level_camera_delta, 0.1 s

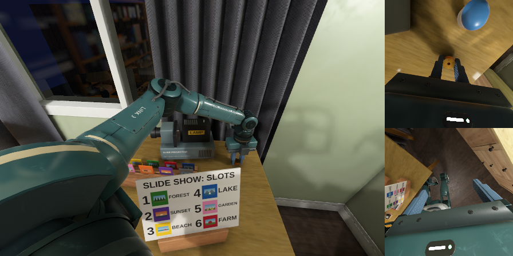R 412 88 -17, 0 100 0, 75 0 -66, 110. L 191 478 447, 0 100 0, 99 0 13, 25. Base. Head 41 34. Camera 503, 0 56 83, 100 0 0

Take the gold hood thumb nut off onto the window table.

L500511500500500500521 B500500500
